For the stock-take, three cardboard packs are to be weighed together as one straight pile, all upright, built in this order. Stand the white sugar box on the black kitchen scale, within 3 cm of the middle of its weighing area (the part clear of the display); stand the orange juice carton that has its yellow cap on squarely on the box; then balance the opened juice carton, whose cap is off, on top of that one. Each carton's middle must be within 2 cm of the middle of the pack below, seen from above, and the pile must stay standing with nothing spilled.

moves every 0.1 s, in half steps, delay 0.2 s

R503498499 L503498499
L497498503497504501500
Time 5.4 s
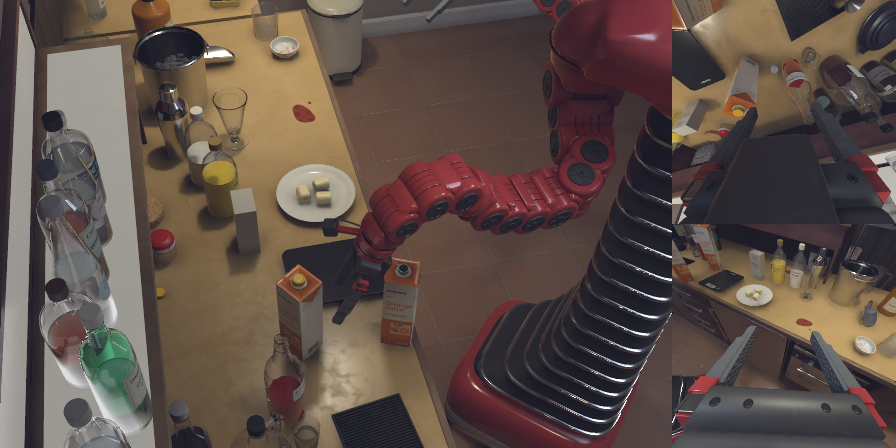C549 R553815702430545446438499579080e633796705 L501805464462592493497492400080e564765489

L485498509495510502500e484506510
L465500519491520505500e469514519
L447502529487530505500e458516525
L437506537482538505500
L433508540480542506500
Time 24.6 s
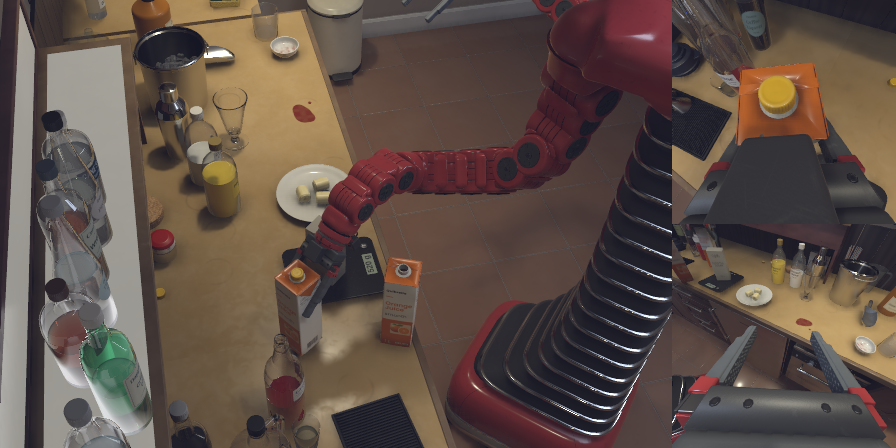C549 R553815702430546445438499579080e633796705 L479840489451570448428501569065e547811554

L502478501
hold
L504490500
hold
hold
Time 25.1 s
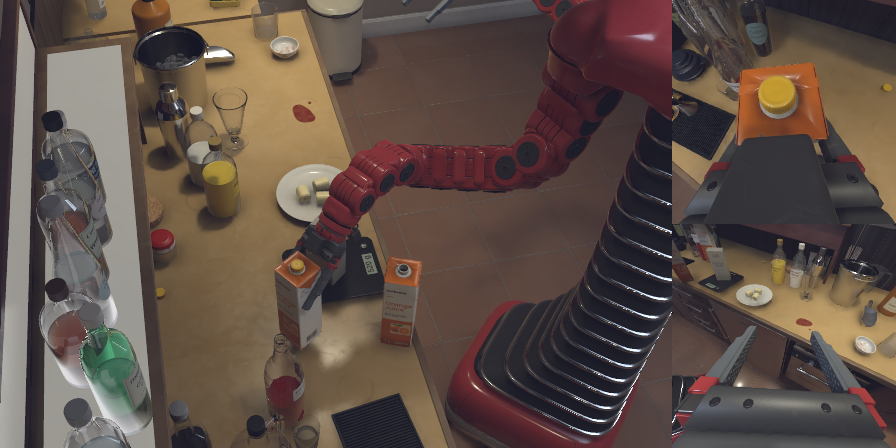C549 R553815702430546445438499579080e633796705 L479836488451569448428500569065e546809555

hold
L505490502
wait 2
L506482511
L504474520
L503456532499498502500
L503442537
L505420542499496502500
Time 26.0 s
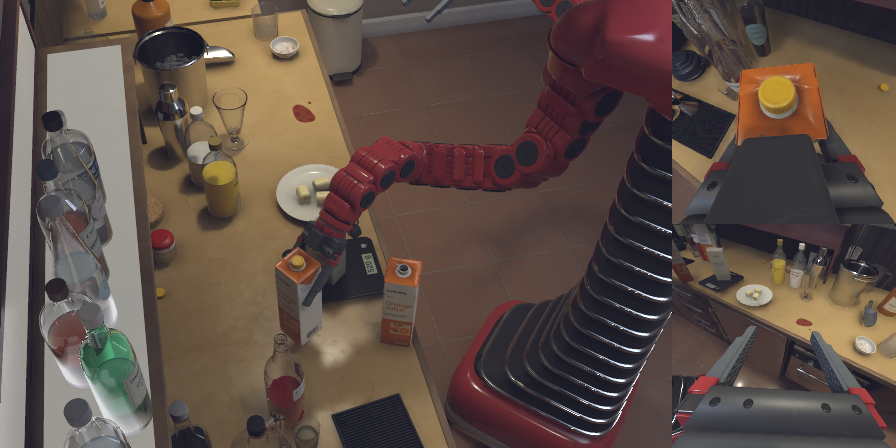C549 R553815702430546446438499579080e633796705 L479833491451570448428501569065e546807557

L507402543499494502500
L509386548499494502500
L514382557499494502500
L520382566498494504500e487424562
L527388576498492504500e496424577
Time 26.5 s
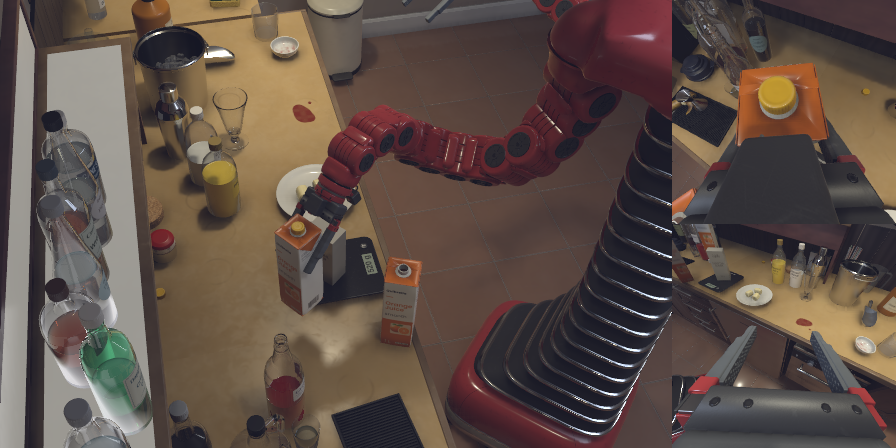C549 R553815702430546445438499579080e633796705 L480815501453570446425501566066e541796564

Re498498504 L535404591498492504500e511432591
L540420600499492502500e519444597
L543444603e532460603
Re498498504 L543466599499494502500e541478593
L539490588e548490583
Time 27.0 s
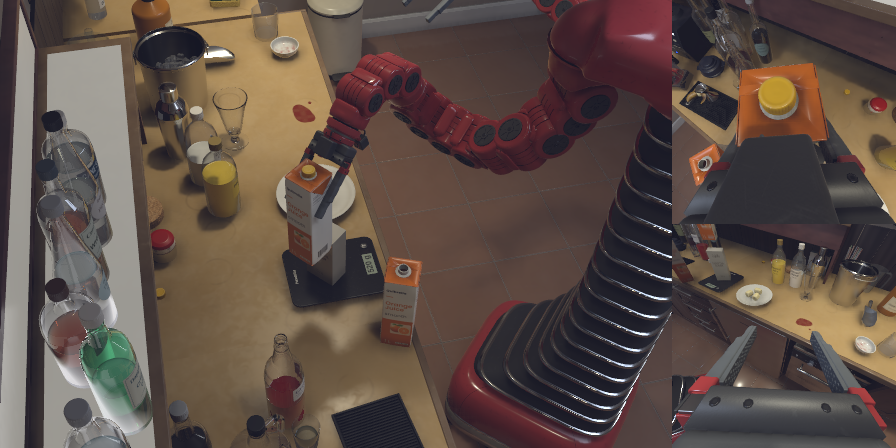C549 R553815703430546445438499579080e633796705 L486797520455569443422501562066e544782583

L534504570500496500500e543500566
L524512548
L517514530500498500500
L510508516
hold
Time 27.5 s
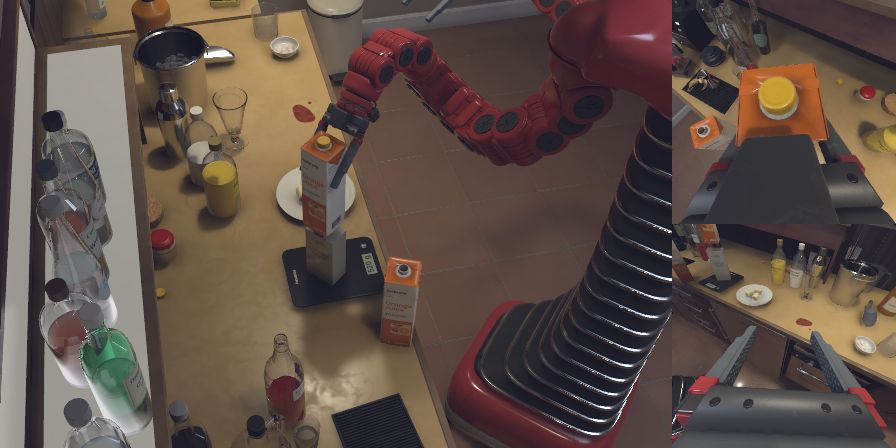C549 R553815703430546445438499579080e633796705 L492799535457569442420501561065e552782596

hold
L504492500
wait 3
L503500499
L503508497
L503516497
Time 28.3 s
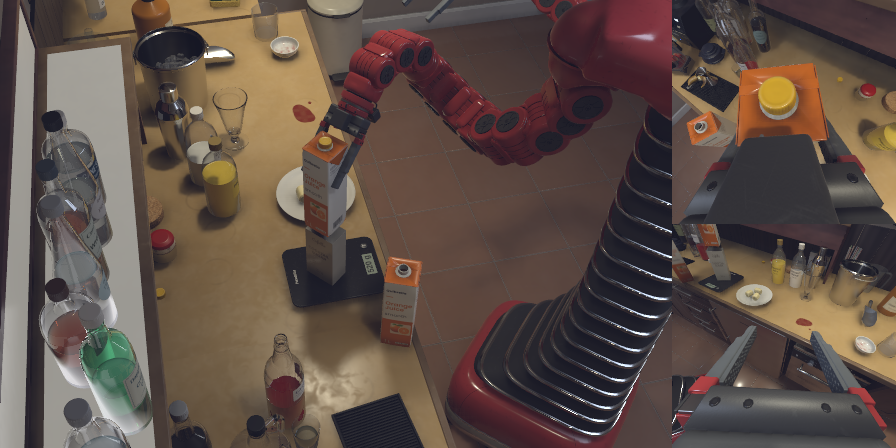C549 R553815703430546445438499579080e633796705 L492800535457569442420501560065e553783597

L505518498503500499500
L504514500
L504510500
L504504502
L504502500
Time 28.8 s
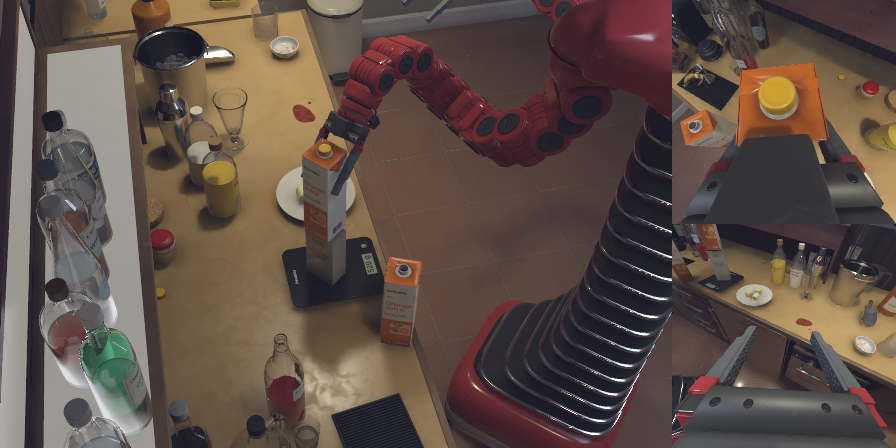C549 R553815703430546445438499579080e633796705 L492804535457570443420500560065e553786596

hold
L504494500
hold
hold
L503500499500500500515
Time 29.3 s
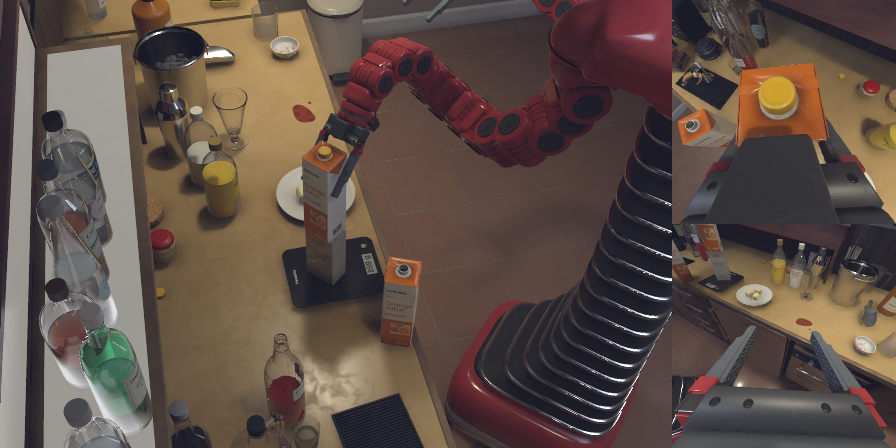C549 R553815703430546445438499579080e633796705 L492805535457570443420500560065e554787596

hold
hold
hold
hold
hold
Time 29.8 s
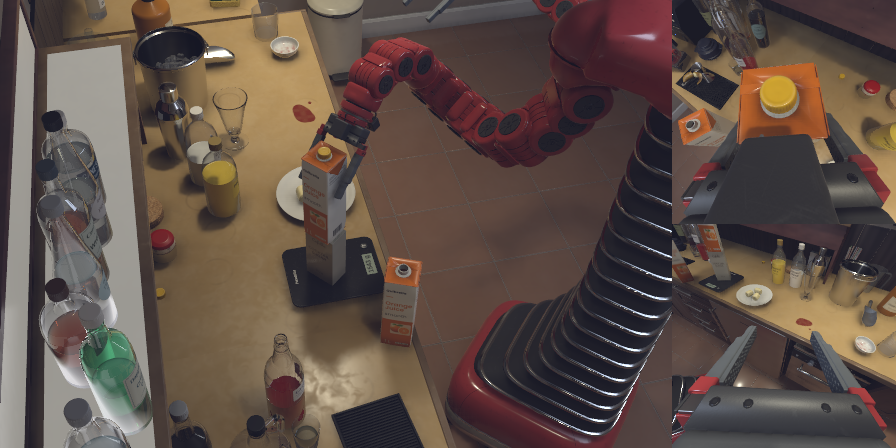C549 R553815703430545445438499579080e633796705 L492805535457570443420500560080e554787596

L505496502
L513494510
L521490521
L529488533
L534484542
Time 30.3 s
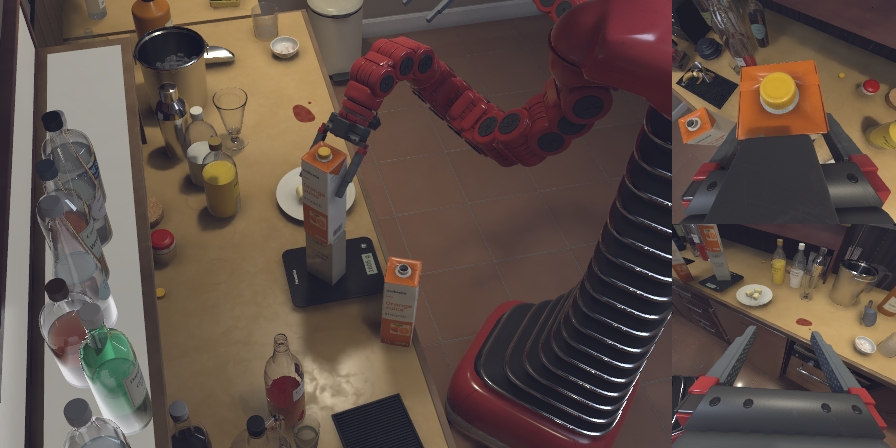C549 R553815703430545445438499579080e633796705 L494805536457570443420500560080e555787598

L537482548
L539482549e535488544
L539484549e539492544
L535486540e532494536
L528488530e522496528
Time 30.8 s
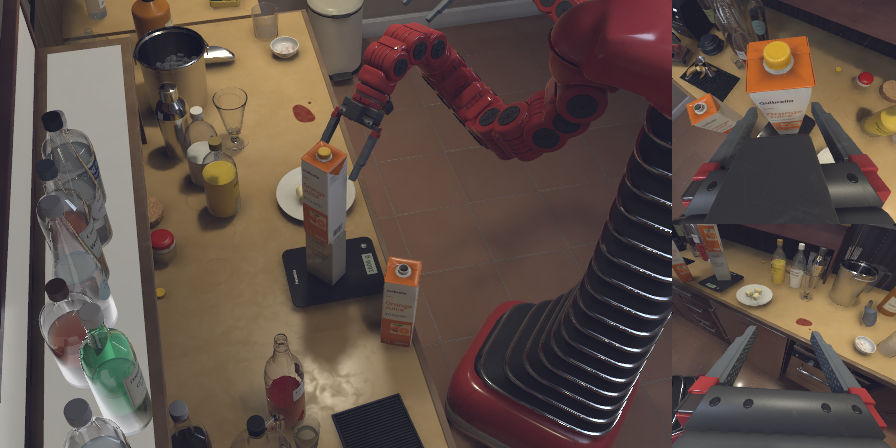C549 R553815703430545445438499579080e633796705 L501802547457570443420500561080e562784607

L518490519e512496517
Re500500504 Le507500510
hold
hold
hold
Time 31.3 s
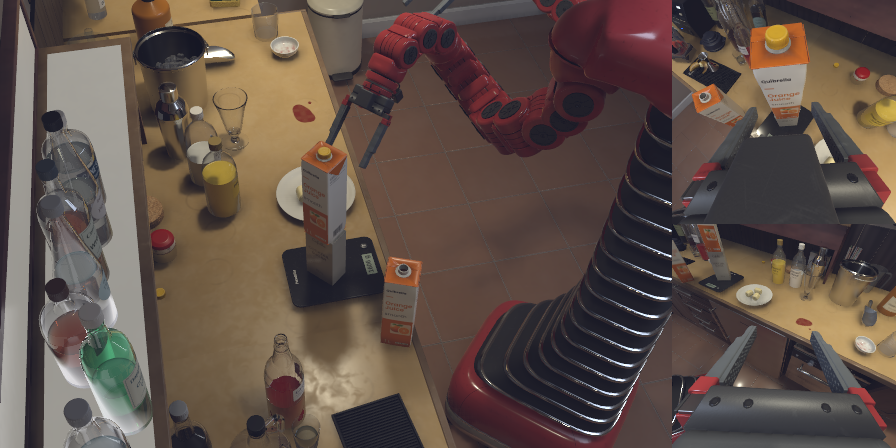C549 R553815703430545445438499579080e633796705 L505800552457570443420500560080e566784611

hold
L500500496
hold
hold
L499500497
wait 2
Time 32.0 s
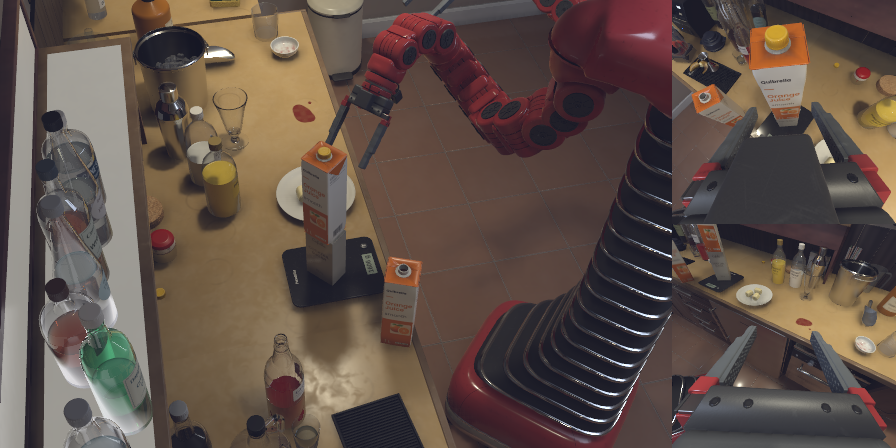C549 R553815703430545445438499579080e633796705 L505800551457570443420500560080e565784611

L502498496
L509504495500498500500
L520520494498492499500
L542540490494486499500
L565562483487478499500
L586574476483472499500e559592511
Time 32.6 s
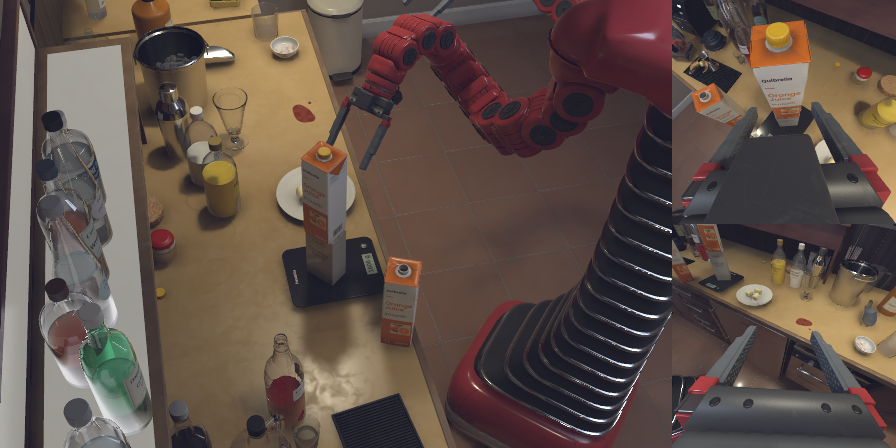C549 R553815703430545445438499579080e633796705 L507804551459569440418501557080e567787612

L598576463479466502500e567604502
L602574450478464505500e574598492
L596570434478462510500e567596478
L582568417479462512500e547592460
L556568402485464513500
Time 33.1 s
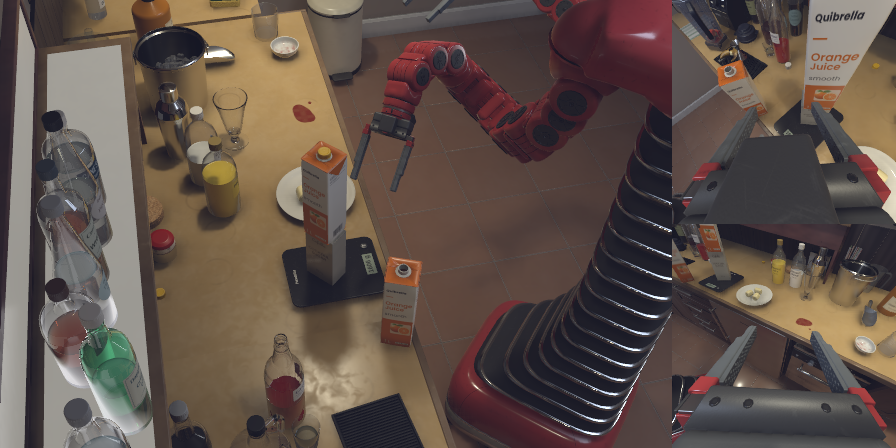C549 R553815703430545445438499579080e633796705 L524818544472560425408506539080e582807612

L536570393486470511500
L521570391487478509500
L519562401483486508500
L520548419484492506500
L516532446486496502500
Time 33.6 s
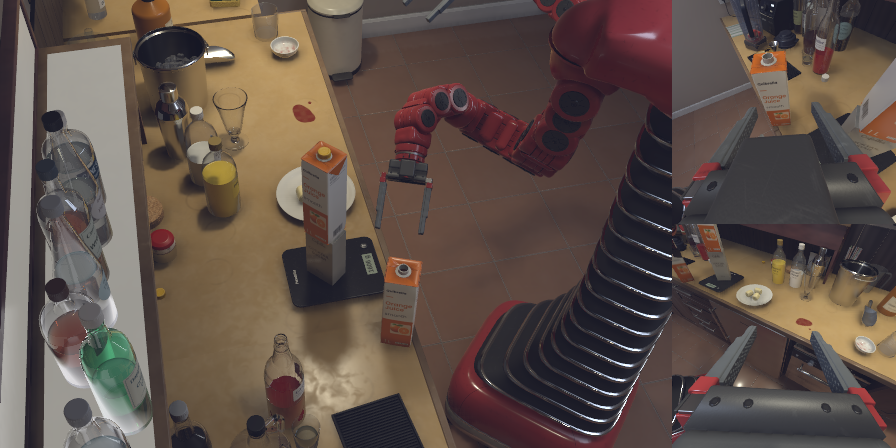C549 R553815703430546445438499579080e633796705 L535835521486546412401500516080e585826598

L509514471
L505504489
hold
hold
hold
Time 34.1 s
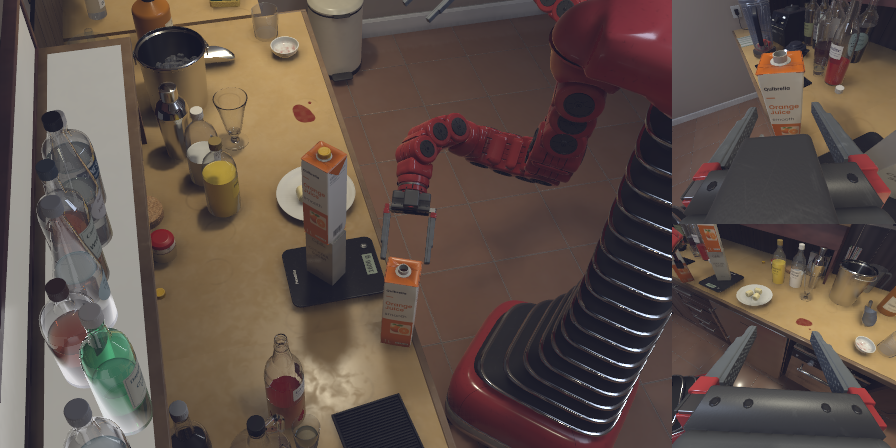C549 R553815703430545445438499579080e633796705 L537839514487540409401500514080e588831593

L500506487
L496512474e494502493
L495518458
L495522449502502501500
L492526437
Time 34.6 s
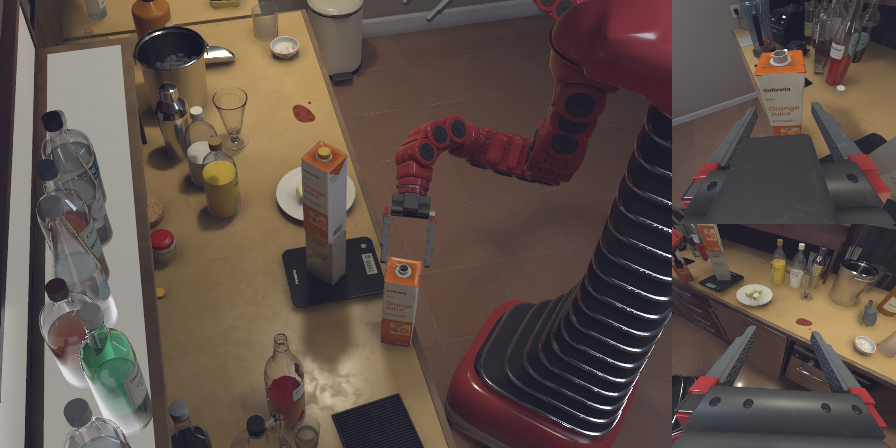C549 R553815703430545445438499579080e633796705 L536841511488540409401501514080e587832591

L491530428
L491530428
L491526434
L493520448e483506475
L496514461e488502483
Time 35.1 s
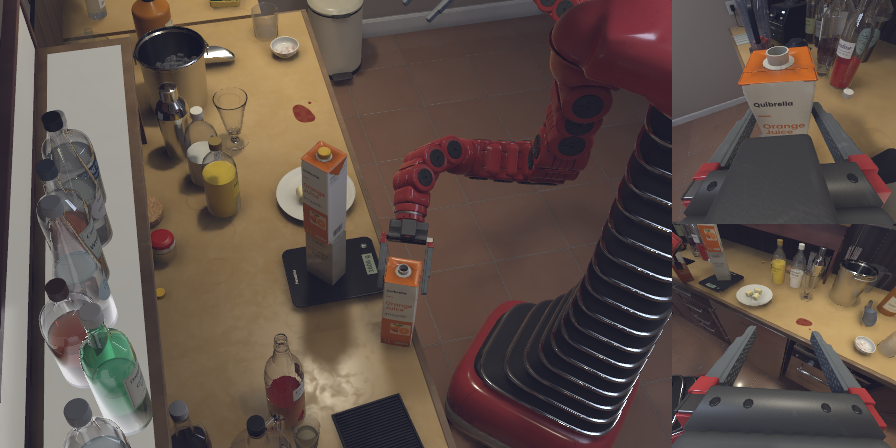C549 R553815703430545445438499579080e633796705 L534848496487541410401500514080e584835583

hold
L501502489
hold
L501500498500500500492
hold
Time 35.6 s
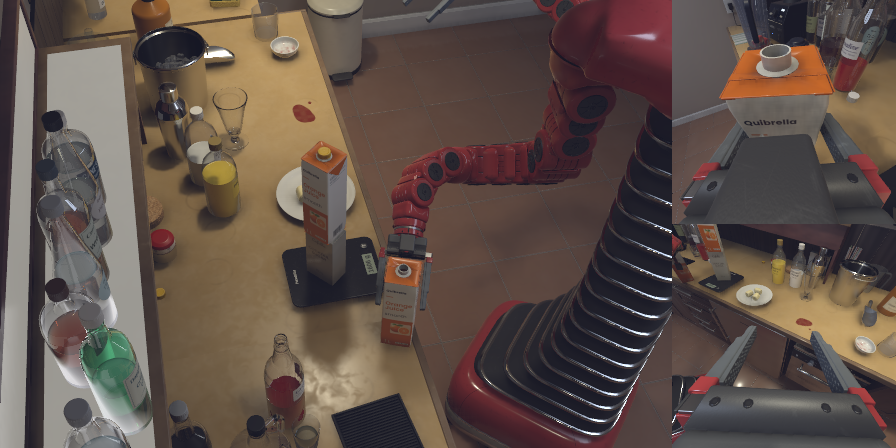C549 R553815703430545445438499579080e633796705 L534849492487541410401500515080e582835581

hold
L501498498500500500492
hold
L503498499500500500492
hold
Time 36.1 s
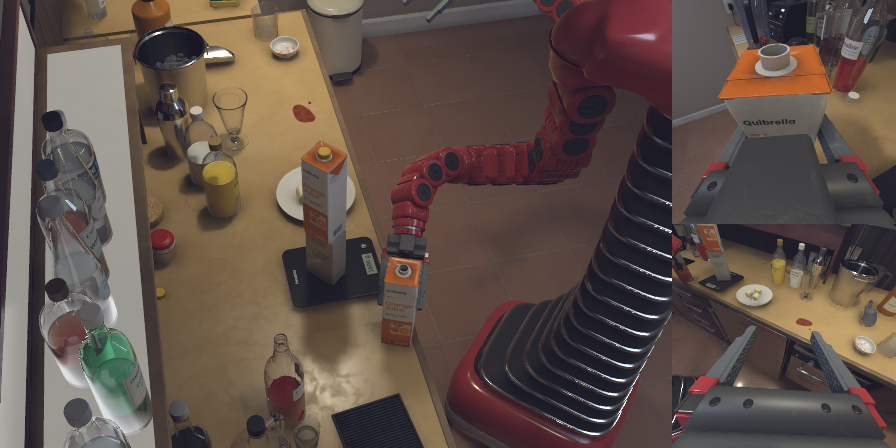C549 R553815703430545445438499579080e633796705 L534849492487541410401500515068e582835581

hold
hold
L503498499500500500492
hold
hold
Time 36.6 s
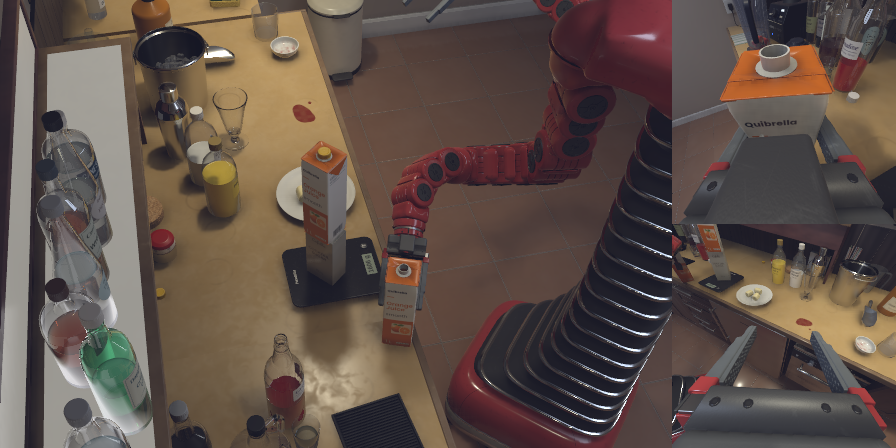C549 R553815703430545445438499579080e633796705 L534849492487541410401500515066e582835581

hold
hold
L502498501
hold
hold
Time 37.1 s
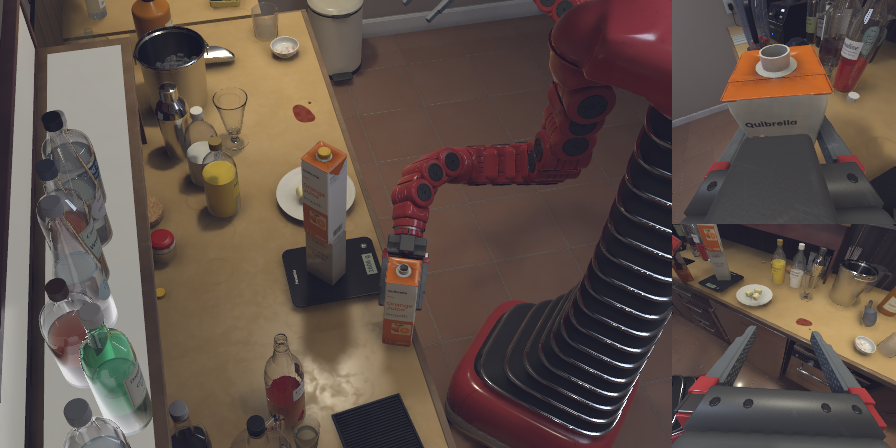C549 R553815703430546445438499579080e633796705 L534849492487540410401500515066e582835581

L502486501
L502474501
L502454501
L503440499
L504438500
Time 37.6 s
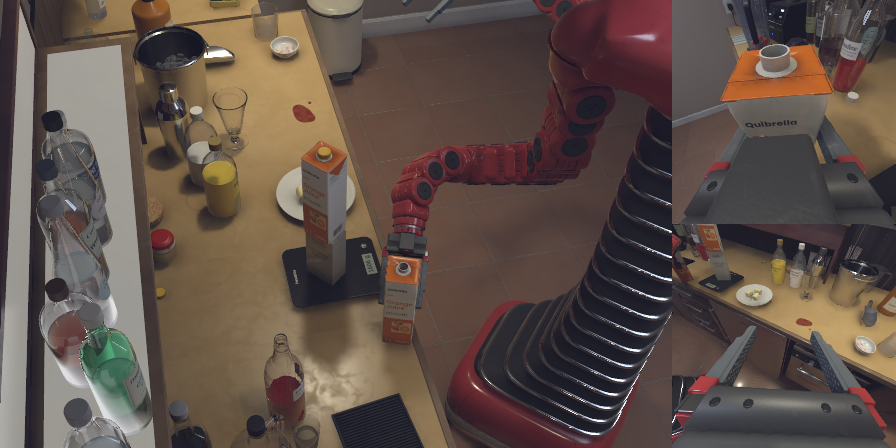C549 R553815702430546445438499579080e633796705 L533846492487541410401501515066e581834582

L504448500
L502466501
hold
hold
hold
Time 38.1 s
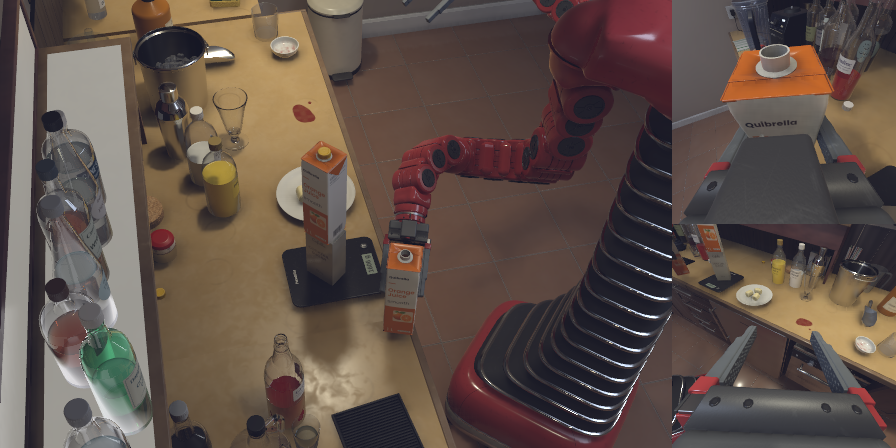C549 R553815703430546445438499579080e633796705 L534838492487541410401500515066e578830582

hold
L499484502
L494470504e483482508
L487452505e472472509
L481436507e465466510
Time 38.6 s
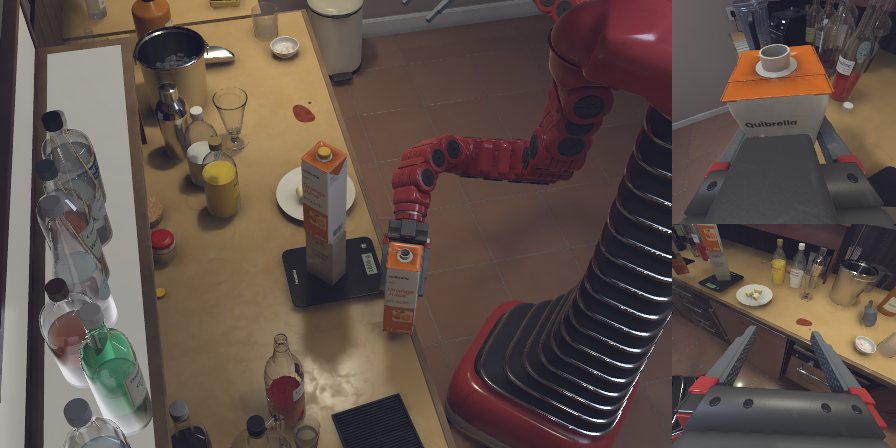C549 R553815702430546445438499579080e633796705 L533836493487541410401500515066e578829583

L475418511499504502500e456456510
L474402513e449446514
L474388514499506502500e446434517
L473376516499508502500e443422520
L475368517499510502500e444416523
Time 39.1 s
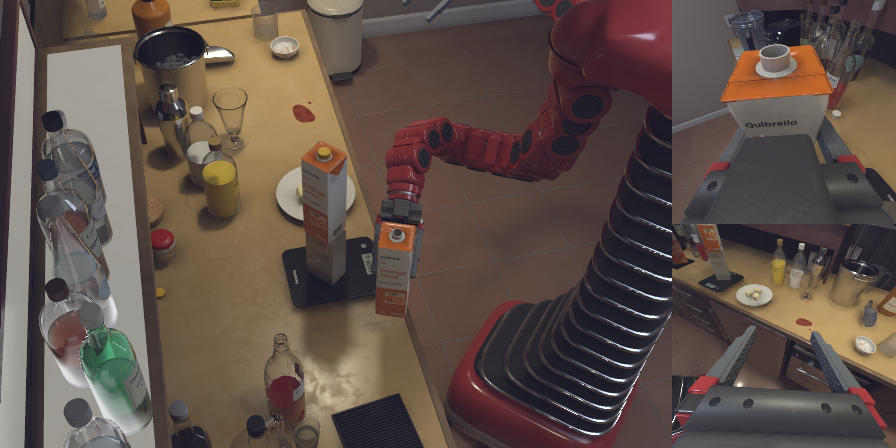C549 R553815702430546445438499579080e633796705 L528820495485541410401500517066e568819585

L476366518497510501500e445410523
L477364520497510501500e450406523
Re501498503 L479364521497512501500e459402523
L480366524497514501500e461398524
Re501506507 L481370527499514502500e462398525
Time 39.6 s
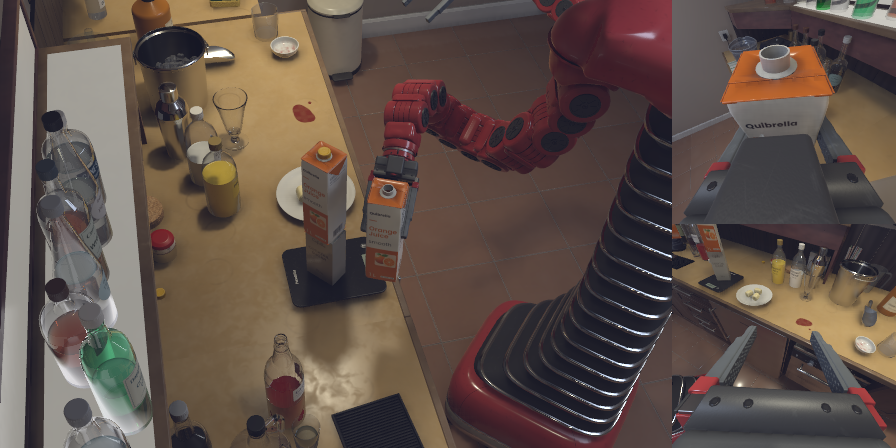C549 R553815703430545445438499579080e633795704 L522792500478541412403501524066e557798590

Re499500506 L480366530498514504500e470396522
Re500498504 L478366534498516504500e476396520
Re500496504 L476368538497518503500e483400518
L472370542497520501500e486406516
L464376550497520501500e492408514
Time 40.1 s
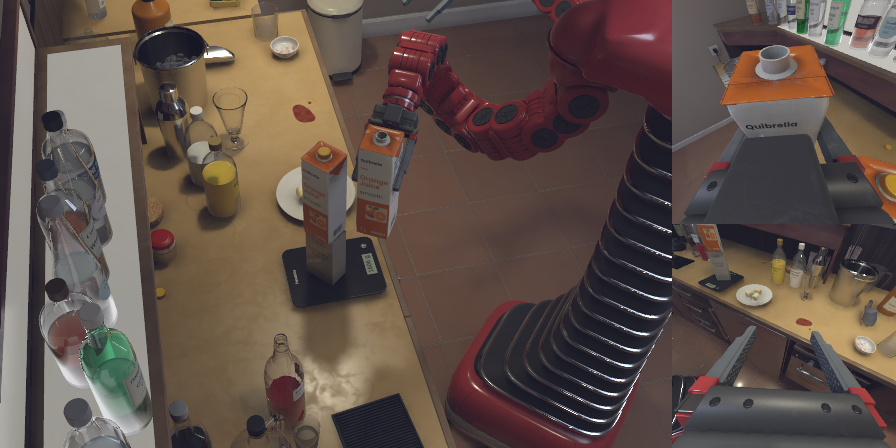C549 R553815703430546445438499579080e633796705 L517766506468541415406500535066e550775594

L457382555497522501500e491414509
L443394566497524501500
L434410571499526502500
L426434576499524502500
L423462572499522502500
